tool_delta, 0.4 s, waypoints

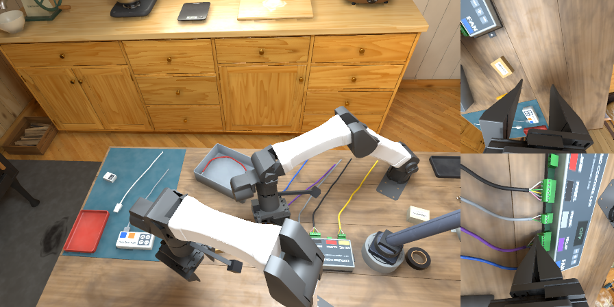R 105 845 423, 12 92 -36, 14 -38 -92, 0. L -119 730 263, 0 100 4, -57 3 -82, 53. Camera 880, -6 76 65, 100 8 0

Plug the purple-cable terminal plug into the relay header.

R495498483492494478515 L500500500500500500500
